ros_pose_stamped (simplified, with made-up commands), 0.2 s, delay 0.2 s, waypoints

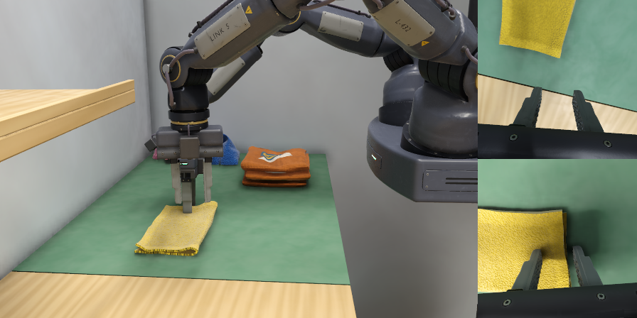R 587 13 796, -1 13 -99, 5 -99 -13, 40. L 518 276 911, 0 0 -100, -98 -17 0, 40. Base. Camera 332 1102 1192, 12 -96 -25, -99 -12 -2
right_pose: {position: {x: 0.5868, y: 0.0131, z: 0.7958}, orientation: {x: -0.998, y: -0.026, z: 0.002, w: 0.065}}
right_gripper: {position: 0.0400}
left_pose: {position: {x: 0.5179, y: 0.2756, z: 0.9114}, orientation: {x: 0.766, y: -0.643, z: -0.001, w: 0.002}}
left_gripper: {position: 0.0397}
base: {forward: 0.0000, left: 0.0000, turn_left: 0.000}

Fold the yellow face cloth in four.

right_pose: {position: {x: 0.5856, y: 0.0169, z: 0.7926}, orientation: {x: -0.997, y: -0.026, z: 0.002, w: 0.069}}
right_gripper: {position: 0.0259}
left_pose: {position: {x: 0.5184, y: 0.2755, z: 0.9114}, orientation: {x: 0.763, y: -0.647, z: 0.001, w: 0.006}}
base: {forward: 0.0001, left: 0.0007, turn_left: 0.000}
